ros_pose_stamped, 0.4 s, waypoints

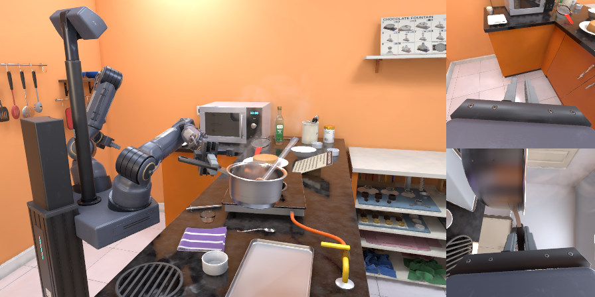R 84 -564 1148, -59 -80 -8, 8 -16 98, 14. L 346 398 1024, 83 10 -54, 8 -99 -7, 16. Base. Camera -585 -1184 1430, 73 64 -24, 65 -76 -1
right_pose: {position: {x: 0.0836, y: -0.5638, z: 1.1485}, orientation: {x: 0.715, y: -0.174, z: -0.261, w: 0.625}}
right_gripper: {position: 0.0138}
left_pose: {position: {x: 0.3458, y: 0.3982, z: 1.0237}, orientation: {x: -0.879, y: -0.017, z: -0.475, w: 0.050}}
left_gripper: {position: 0.0162}
base: {forward: 0.0000, left: 0.0000, turn_left: 0.000}

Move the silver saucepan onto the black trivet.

right_pose: {position: {x: 0.0021, y: -0.5112, z: 1.1016}, orientation: {x: 0.652, y: -0.333, z: -0.388, w: 0.560}}
right_gripper: {position: 0.0000}
left_pose: {position: {x: 0.3457, y: 0.3981, z: 1.0237}, orientation: {x: -0.879, y: -0.017, z: -0.475, w: 0.051}}
